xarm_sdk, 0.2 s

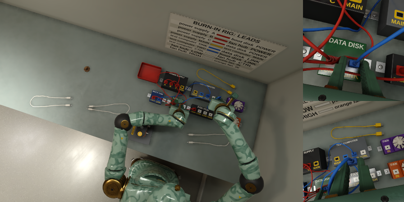R 691 -112 275, 57 -1 -82, -1 -100 0, 16. L 639 48 46, 56 2 -83, 3 -100 -1, 26. Base. Camera 386 154 1272, 18 6 -98, 34 -94 1
right.set_servo_cartesian([690.5, -112.0, 275.1, 180.0, -34.5, -0.5])
right.set_gripper_position(123)
left.set_servo_cartesian([639.5, 47.7, 46.3, -179.4, -33.9, 1.3])
left.set_gripper_position(199)
base.move(0.0, 0.0, 0.0)

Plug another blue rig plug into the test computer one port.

right.set_servo_cartesian([691.1, -111.9, 274.5, 180.0, -34.4, -0.5])
right.set_gripper_position(0)
left.set_servo_cartesian([652.3, 49.0, 41.5, -179.8, -34.5, 1.5])
